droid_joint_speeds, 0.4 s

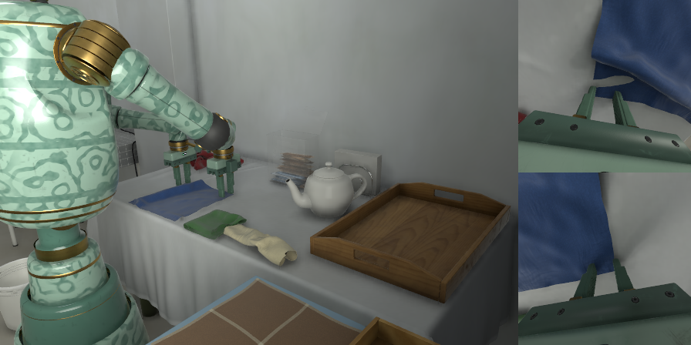R joints 55 11 -68 64 79 -99 -15, 506 -76 13, 0 0 -100, 100 6 0, 31. L joints 54 22 -71 77 81 -98 -4, 482 124 13, 1 0 -100, -100 -8 -1, 31. Torso joints 347. Base. Camera -338 -1048 495, 68 66 -31, 68 -73 -5

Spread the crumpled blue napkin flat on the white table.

[0.00, 0.00, 0.00, 0.00, 0.00, 0.00, 0.00, 0.72, 0.03, 0.03, 0.04, -0.10, 0.03, 0.04, -0.20, 0.71, 0.000, 0.000, 0.000, 0.000]
